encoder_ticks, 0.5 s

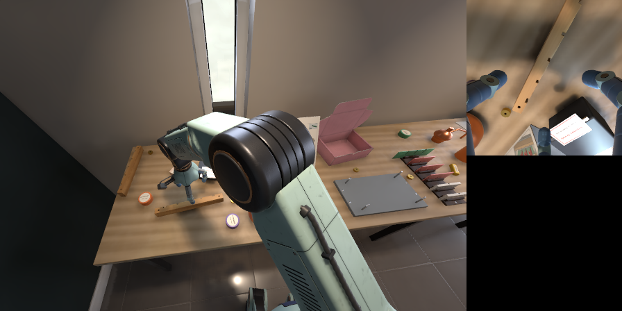R joints -49 41 83 -7 51 33, 367 434 134, -1 -1 -100, 94 34 -1, 99, tips 0 -57 146, 50 29 146, -50 29 146. Torso joints 280. Base. Head 8 50. Camera 49 221 746, 64 9 -77, 14 -99 0
1495,2518,2996,1963,2632,2428,99,0,-57,146,50,29,146,-50,29,146,280,0,0,2048,2140,2616

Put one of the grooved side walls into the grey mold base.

1471,2568,2920,1967,2655,2417,99,0,-57,146,50,29,146,-50,29,146,280,0,0,2048,2140,2616
